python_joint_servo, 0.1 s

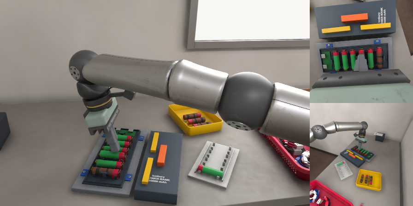R joints 24 77 -48 27 40 98 153, 593 -397 879, -25 7 -96, 29 96 -1, 0. Torso joints 489. Camera 604 216 1301, -17 -89 -43, -98 17 3
arm.servo_j([0.425, 1.341, -0.842, 0.468, 0.690, 1.715, 2.667])
arm.gripper.move(0.000)
torso.move(0.489)

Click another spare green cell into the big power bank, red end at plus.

arm.servo_j([0.437, 1.361, -0.836, 0.439, 0.694, 1.716, 2.678])
